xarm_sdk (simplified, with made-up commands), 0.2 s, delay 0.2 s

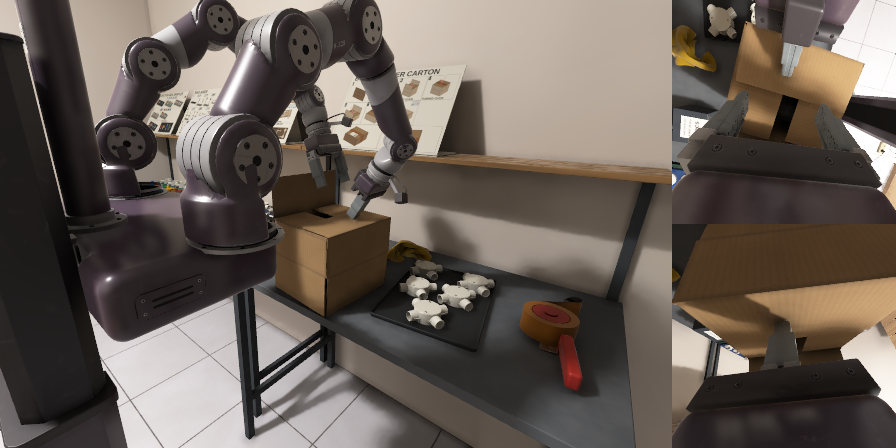R 491 -75 229, -3 54 -84, -100 -4 1, 0. L 487 -5 309, 3 -37 -93, -100 -5 -1, 94. Base. Camera -171 -558 456, 74 60 -30, 64 -77 2
right.set_servo_cartesian([490.9, -75.3, 228.9, 179.5, 32.4, -88.0])
right.set_gripper_position(0)
left.set_servo_cartesian([487.3, -4.6, 309.3, -179.3, -21.7, -87.6])
left.set_gripper_position(850)
base.move(0.0, 0.0, 0.0)

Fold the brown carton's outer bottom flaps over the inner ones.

right.set_servo_cartesian([490.4, -75.8, 223.1, 179.3, 32.3, -88.2])
right.set_gripper_position(3)
left.set_servo_cartesian([487.0, 0.7, 350.4, -179.6, -22.1, -87.5])
base.move(0.1, -0.1, 0.0)
